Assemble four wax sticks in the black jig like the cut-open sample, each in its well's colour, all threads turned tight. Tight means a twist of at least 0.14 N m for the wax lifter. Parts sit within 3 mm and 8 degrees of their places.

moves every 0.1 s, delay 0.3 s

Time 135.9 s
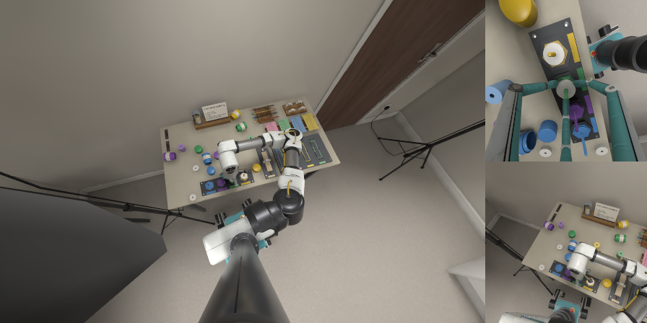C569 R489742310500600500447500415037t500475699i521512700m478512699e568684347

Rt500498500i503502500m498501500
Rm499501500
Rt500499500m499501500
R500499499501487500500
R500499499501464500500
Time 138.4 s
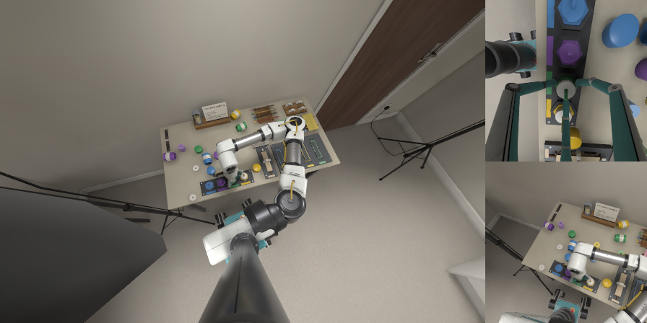C569 R489742310500600500495500600045t500471699i525515700m475514699e566665352

R499499498500435500500
R499499498500458499500
hold
hold
R500499499500498500500
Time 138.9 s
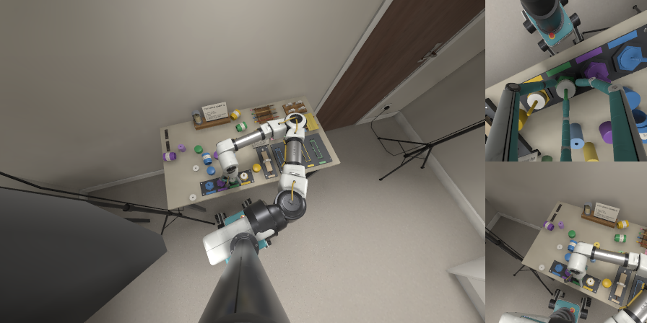C569 R488742310500600500416500554045t500471699i525515700m475514699e565661353

hold
hold
Rt500502500i497498500m502499500
Rt500504500i495497500m504498500
Rt500504500m504498500
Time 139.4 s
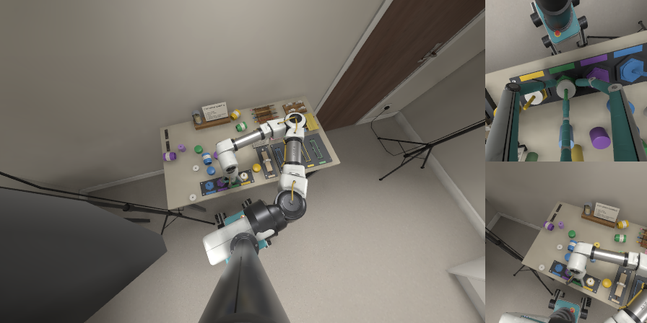C569 R489742310500600500413500549045t500471699i525515700m475514699e565661353

Rt500504500i495497500m504498500
Rt500504500i495497500m501500500
Rt500499500i499500500
Rt500503499i494496498m506496498
Rt500508498i489493496m512493496
R499499499500504500500
R499500499500525500500i489494496
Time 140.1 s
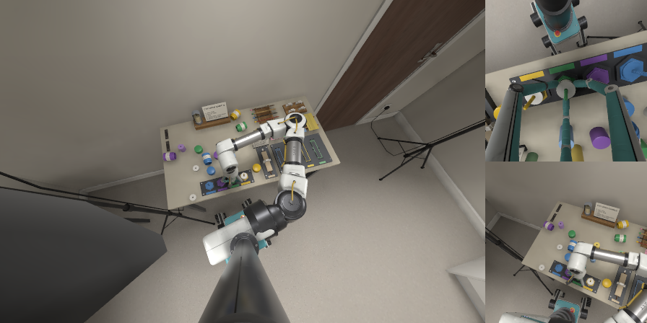C569 R489742310500600500413500549036t500475699i520512700m477513700e565661353

R499500499500549500500i488494496e505504498
R499500498500567500500t500508498
R500500498500575500500
R500500498500578500500i487494496m511494497
R500499499500580500500t500509498i487493496m512493497
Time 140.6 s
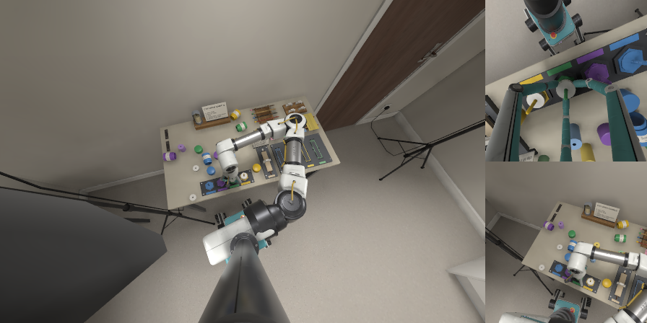C569 R488742310500600500432500574034t500476699i520511699m479512699e565662353

R499500499500580500500i486493496m513493497
R499499499501580500500t500510497i484492495m514492496e504510497
R499500498501580499500
R499499498500580499500m515492495
R499500498500580500500
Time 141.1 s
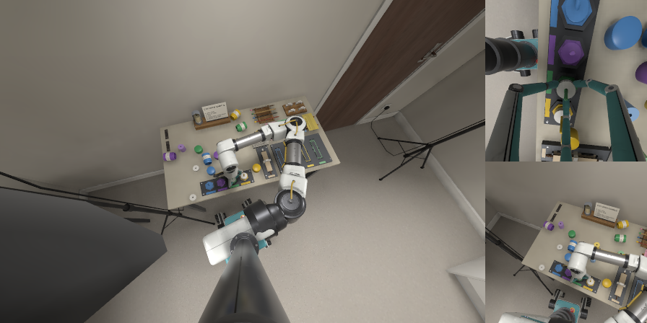C569 R488742310500600499534501594034t500477699i520512699m479512699e567668351

R500499499500580500500
R500500498501580500500e505512496
R500499499501580500500
R500499498500580500500
R499499498500580500500
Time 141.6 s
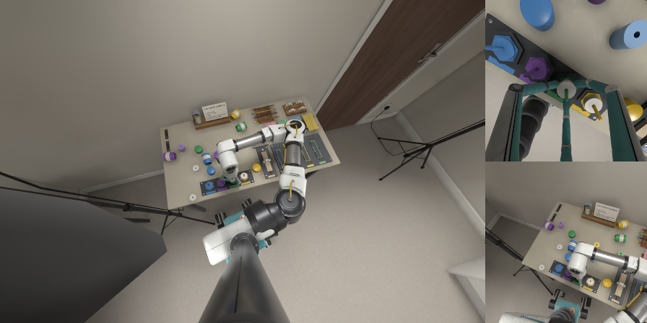C569 R488742310500600499599500510033t500477699i520512700m480512699e567673350

R499500498500580500500e503513495
R499500498500580500500
R499500499500580500500
R500499498500578500500
R499499498500572500500
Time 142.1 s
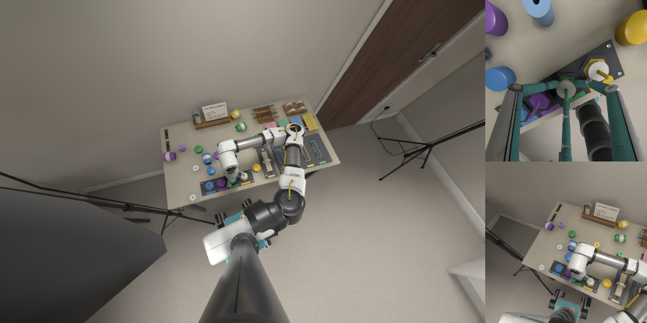C569 R488742310499600500562500421033t500477699i520511699m480512699e568677349

R499499498500561499500e503510496
R499499498500541500500
R500499499500522500500
R500499499500509500500
hold
